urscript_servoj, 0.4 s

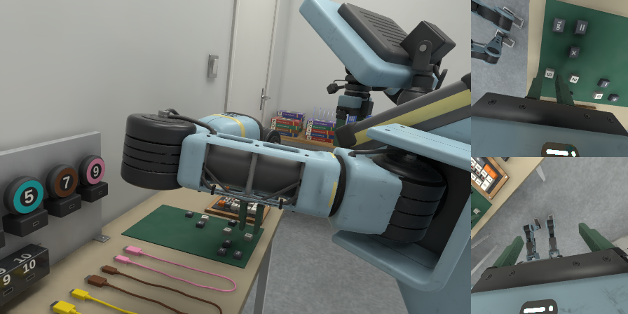R joints 152 43 -81 129 -55 98 -90, 330 -156 233, 0 0 -100, 0 -100 0, 110. L joints 129 43 -98 129 -89 84 -162, 396 155 35, 0 0 -100, 93 38 0, 25. Torso joints 319. Base. Camera -35 717 398, 64 -72 -27, -73 -68 10
servoj([2.6588, 0.7519, -1.4182, 2.2483, -0.9567, 1.7074, -1.5716]) # right
rq_move(0) # right
servoj([2.2548, 0.7522, -1.7116, 2.2494, -1.5524, 1.4674, -2.8334]) # left
rq_move(197) # left
set_torso([0.319])
set_base([0.000, 0.000, 0.0000])

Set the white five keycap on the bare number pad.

servoj([2.2427, 0.7477, -1.7187, 2.2442, -1.5673, 1.4623, -2.8322]) # left
